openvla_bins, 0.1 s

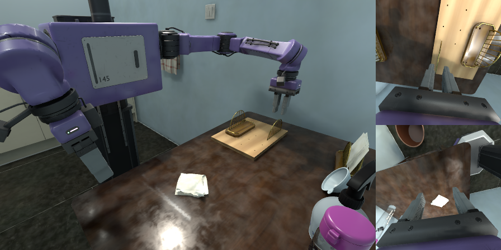R -181 77 384, 21 80 57, -60 -35 72, 69. L 361 -59 751, 2 89 45, -68 -32 66, 22. Base. Camera 419, -1 -89 -45

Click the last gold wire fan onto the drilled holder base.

128 128 128 128 128 128 188 128 136 132 128 128 128 60 128 128 128
